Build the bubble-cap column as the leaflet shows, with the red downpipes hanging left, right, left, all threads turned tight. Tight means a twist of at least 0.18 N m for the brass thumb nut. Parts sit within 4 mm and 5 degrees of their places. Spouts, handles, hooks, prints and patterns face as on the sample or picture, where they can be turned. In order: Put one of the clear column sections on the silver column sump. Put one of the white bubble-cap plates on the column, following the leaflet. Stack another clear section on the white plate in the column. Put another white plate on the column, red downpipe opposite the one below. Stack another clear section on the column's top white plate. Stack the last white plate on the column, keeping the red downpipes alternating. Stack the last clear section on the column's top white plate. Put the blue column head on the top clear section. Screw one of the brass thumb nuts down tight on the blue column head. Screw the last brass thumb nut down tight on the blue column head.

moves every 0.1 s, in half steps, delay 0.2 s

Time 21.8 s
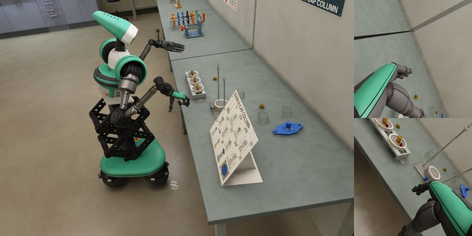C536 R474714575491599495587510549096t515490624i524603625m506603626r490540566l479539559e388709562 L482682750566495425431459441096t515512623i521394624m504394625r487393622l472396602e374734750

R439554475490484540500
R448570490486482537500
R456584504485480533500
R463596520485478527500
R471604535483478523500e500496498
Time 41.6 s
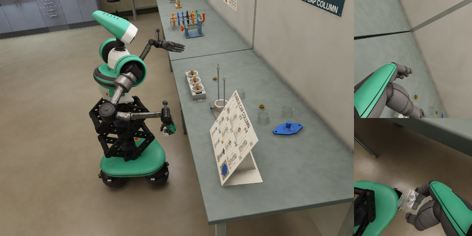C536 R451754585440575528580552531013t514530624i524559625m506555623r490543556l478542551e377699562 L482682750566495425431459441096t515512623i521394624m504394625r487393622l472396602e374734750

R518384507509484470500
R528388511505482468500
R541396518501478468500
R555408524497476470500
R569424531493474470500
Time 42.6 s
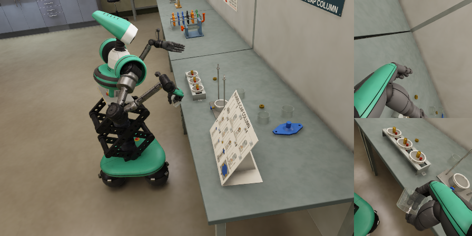C536 R476709596476596512577512563013t514529624i524559625m506555623r490543556l478542551e400696552 L482682749566495425431459441096t515512623i521394624m504394625r487393622l472396602e374734750

R594476548496488464500t504511497
R586480548498490464500
R569486537499494470500e536484496
R549490526499498478500t502513497i499494498m500499500
R527496513501500486500
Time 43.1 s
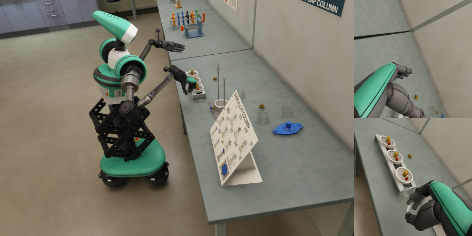C536 R500703608504600505569494572013t516529624i524559625m506555623r490543556l478542551e418692550 L482682750566496425431459441096t515512623i521394624m504394625r487393622l472396602e374734750

Rt501514496
Rt502513497
hold
hold
Rt502511497i499497499
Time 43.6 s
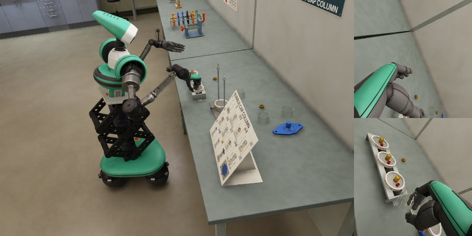C536 R505702611512599505568488573012t515530624i524558624m506555623r490543556l478542551e419691550 L482682749566495425431459441096t515512623i521394624m504394625r487393622l472396602e374734750

R500498500m500501500e508522508
Rt502510497e515540517
Rt502511497e521554525
Rt502513496i499494499m499498499e523554527
R500498502t502514496e523554531
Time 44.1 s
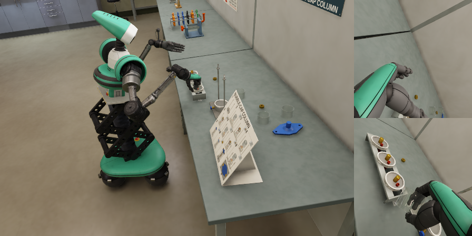C536 R505702610512599505568488572012t515530624i523559624m506555623r490543556l478542551e421697552 L482682749566496425431459441096t515512623i521394624m504394625r487393622l472396602e374734750

Re525552533
Re526550537
Re528552541
Re530550545
R500498502500498500500e532548549
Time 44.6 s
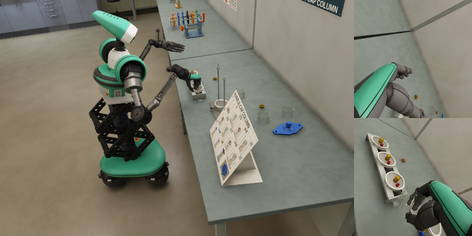C536 R505702611512599505568488572011t515530624i523559625m505554622r490543556l478542551e428711561 L482682749566496425431459441096t515512623i521394624m504394625r487393622l472396602e374734750

Re530542549
Rt502512497i499495499m500500501
hold
Re502502504
Rt502511497
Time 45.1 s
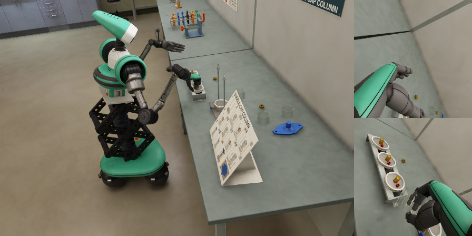C536 R505702611511599505568488573012t514530624i523559625m505554623r490543556l478542551e433719570 L482682750566496425431459441096t515512623i521394624m504394625r487393622l472396602e374733750

Rt502510498i500495499
Rt502509498i500496499m500501500
R506494506498498502500t502508498
R517486515494496504500t502508498i499497499
R537474530488490507500
R554464544483486513500m500500499
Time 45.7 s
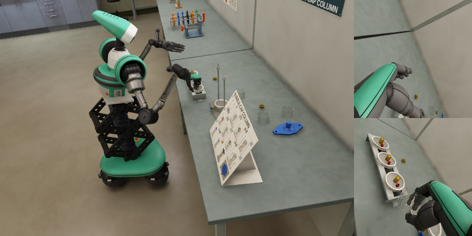C536 R506701611510599504567490573013t514529624i524559625m505555623r490543556l478542551e436716569 L482682749566495425431459441096t515512623i521394624m504394625r487393622l472396602e373733750

R556466546483486513500t502510497
R546476538486490511500t501512497i499495499
R537484532490490508500t502514496m500499500e539408480
R533486531490492506500t502514496i499493498
R533492529490492506500e532420497
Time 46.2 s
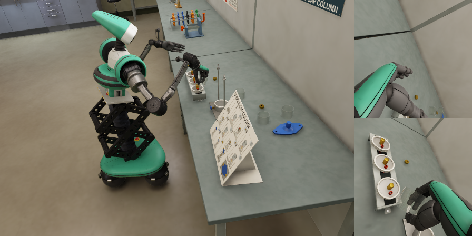C536 R517695620500600491560507580013t514530624i523559625m505555622r490543556l478542551e452692563 L482682750566495425431459441096t515512623i521394624m504394625r487393622l472396602e374733750

R537498528490492506500m500499500e543466526
R539506530492492506500e556514552
R539508534490490506500
R541512534488490503500
R552518542482486503500i499496499m500499499e559506579
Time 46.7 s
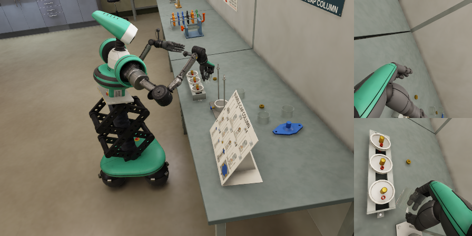C536 R526695627495598482553518583011t514530623i523558624m505554622r490543556l478542551e464685570 L482682749566495425431459441096t515512623i521394624m504394625r487393622l472396602e374734750

R566534553474482505500e564500597
R574544559470480505500t502512497
R574552557470478505500
R568552551472478501500t503513497i500495499
R558552542474480499500
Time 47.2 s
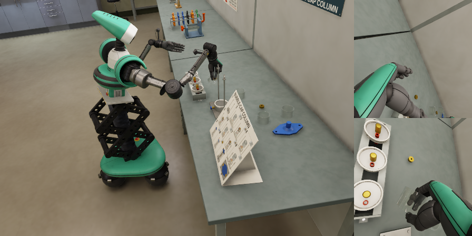C536 R541703638493592462540537584011t514530624i523559624m506553622r490543556l478542551e479685594 L482683750566496425431459441096t515512623i521394624m504394625r487393622l472396602e374734750

R543544532480484497500
R529532521486488497500
R516516511
R506506502498498498500t502511497i499496499
hold
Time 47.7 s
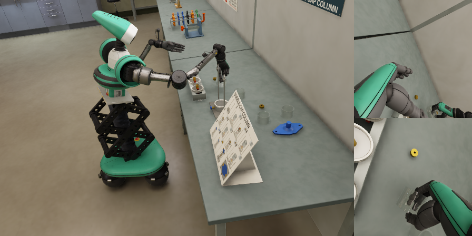C536 R553713646498584445528553580011t515530624i524559625m506553622r490543556l478542551e483682610 L482682750566495425431459441096t515512623i521394624m504394625r487393622l472396602e374734750

Rt502510497m500501500
hold
R498504500t502511497
R500518496500504500500t502512497i499495499m500499500
R500528494500506500500t502513497i499494499m500500501
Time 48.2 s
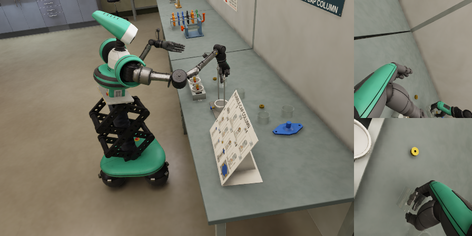C536 R554714646499584445528553580012t515530624i524559625m506554622r490543556l478542551e483683610 L482682750566495425431459441096t515512623i521394624m504394625r487393622l472396602e374734750

R500530494500506500500m500499500
R498524496
R500516498t502511497i499496499
R500510498t502510497i499497499m500501500
Rt502508498
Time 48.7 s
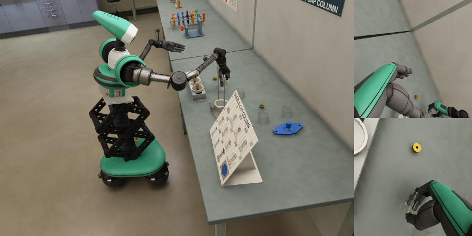C536 R553720645497584445531553579012t514530624i524559625m506554622r490543556l478542551e482686608 L482682750566496425431459441096t515512623i521394624m504394625r487393622l472396602e374734750

Rm500503502
Rt502510498i499496499m500501501
Rt502512497i499495499
Rt502510498i499496499
Rt501504499i500499500
Rt500499500i500501500m500501500
Rt500499500i500502500m500502500
Rt500499500i500502500m500503500
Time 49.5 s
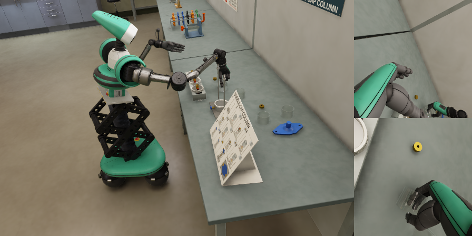C536 R553721645497584445531553579015t514528624i523560625m506556623r490543556l478542551e482686608 L482682750566495425431459441096t515512623i521394624m504394625r487393622l472396602e374734750

Rt501498500i500502500m500503500
Rt501495500i500506500m500507501r500500501l500500501
Rt501490500i500513500m500514502r500498504l500498504
Rt500486500i500517500m500519502r500499503l500499503
Rt500483500i500519500m500521501r500498506l501498505
